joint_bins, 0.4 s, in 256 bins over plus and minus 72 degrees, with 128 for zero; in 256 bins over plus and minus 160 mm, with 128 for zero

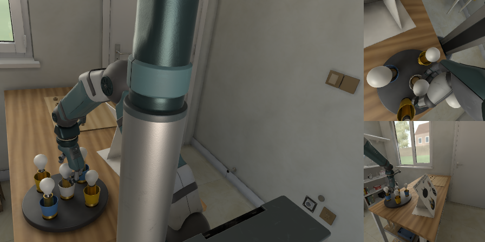R joints -12 35 96 49 170, 602 109 155, 55 23 -80, -74 -30 -60, 56, tips 14 12 124, 22 82 125, 4 82 125. Torso joints 614. Base. Camera -235 280 796, 71 -55 -44, -55 -82 14

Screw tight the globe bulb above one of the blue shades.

129 120 127 137 120 148 128 128 128 128 128 128 128 128 128 128 128 128 128
